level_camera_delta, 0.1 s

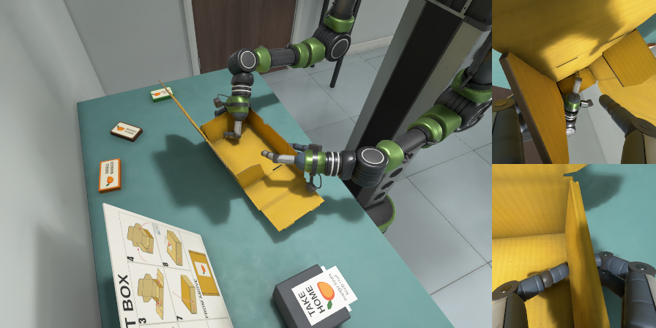R -63 690 669, -43 87 -23, -48 -1 88, 14, tips 0 -15 127, 12 17 130, -12 15 128. L 102 607 526, -66 43 62, -75 -40 -52, 75, tips 0 47 146, 12 -46 146, -12 -45 147. Base. Camera 714, 2 78 62, 100 -2 0

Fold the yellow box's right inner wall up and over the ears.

R500503500499502507496t500500500i500499500m500493497 L500500500500500500500t500500500i500501501m500500500 B500500500
